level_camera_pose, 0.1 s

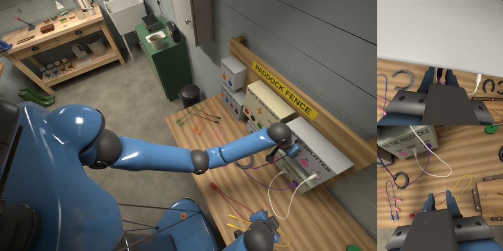R 192 801 63, 38 87 32, 43 14 -89, 29. L 341 757 318, 47 88 5, 41 -17 -89, 30. Base. Camera 1024, -13 83 55, 99 15 0
R548700266538587532543514411029 L585689330547588505541483411030 B500500500

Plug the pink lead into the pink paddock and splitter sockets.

R548700266538587533541516410029 L585688330547588505542483411030
